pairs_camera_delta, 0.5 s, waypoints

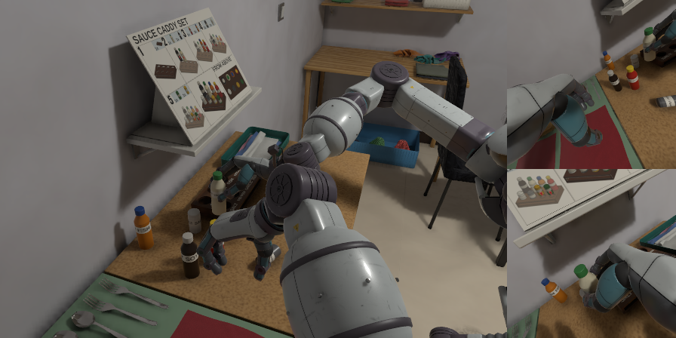R -98 62 1073, -74 67 0, -44 -49 75, 35, tips 21 29 153, 30 84 154, 6 86 154. L -28 192 739, 0 85 53, 94 18 -29, 61, tips 21 -17 153, 30 -99 155, 6 -99 155. Base. Camera 768, 0 -85 -53

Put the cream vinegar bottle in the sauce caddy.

R: position x=-27 y=-72 z=+119 rotation rx=+0.0 ry=+1.4 rz=+0.9 grip=-14 thumb thumb_x=+2 thumb_y=+20 thumb_z=-5 index index_x=+0 index_y=-15 index_z=-4 middle middle_x=+0 middle_y=-6 middle_z=-2 | L: position x=+0 y=-1 z=-1 thumb thumb_x=+0 thumb_y=+0 thumb_z=+0 index index_x=+0 index_y=+0 index_z=+0 middle middle_x=+0 middle_y=+0 middle_z=+0 | base forward=+0 left=+0 turn_left=+0.0
